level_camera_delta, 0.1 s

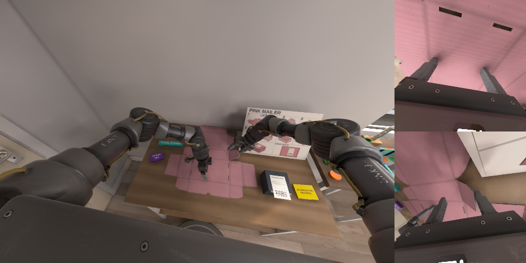R 235 709 444, -37 93 6, 92 38 -13, 65. L 55 752 344, 20 98 -3, 14 0 99, 99. Base. Camera 768, 0 76 65, 100 0 0

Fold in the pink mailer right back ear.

R499502502499500500466 L499512499500500500501 B500500500
